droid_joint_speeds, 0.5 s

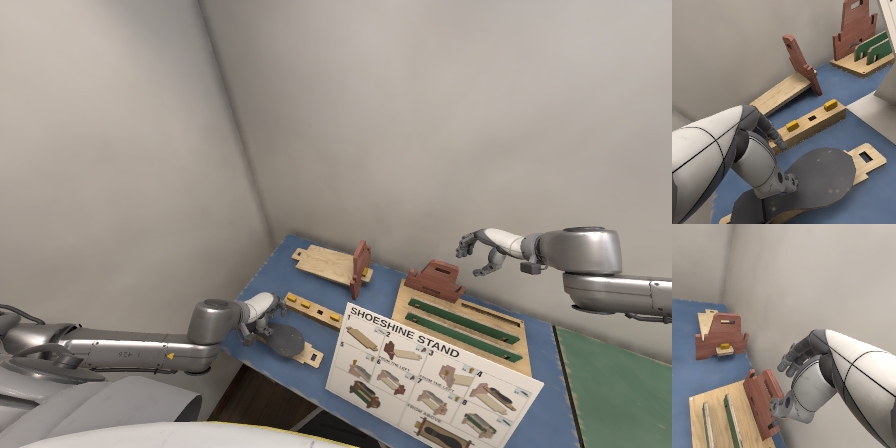R joints 80 85 -115 126 18 -18 83, 552 -264 303, 1 16 -99, 88 47 8, 42, tips 14 22 134, 24 79 136, 6 80 135, -11 80 131. L joints 8 71 -71 130 -11 -43 88, 361 248 110, -6 -18 -98, -98 22 2, 25, tips 14 -22 134, 16 -80 135, 7 -47 80, -11 -44 71. Torso joints 923. Base. Camera 133 17 804, 69 14 -71, 20 -98 0

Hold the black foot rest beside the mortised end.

[0.00, 0.00, 0.00, 0.00, 0.00, 0.00, 0.00, 0.59, 0.000, 0.000, 0.000, 0.000, 0.000, 0.000, 0.000, 0.000, 0.000, 0.000, 0.000, 0.000, -0.14, 0.02, 0.03, -0.01, -0.21, -0.06, 0.01, 0.76, 0.000, 0.000, 0.000, 0.000, 0.000, 0.000, 0.000, 0.000, 0.000, 0.000, 0.000, 0.000, 0.000, 0.000, 0.000, 0.000]
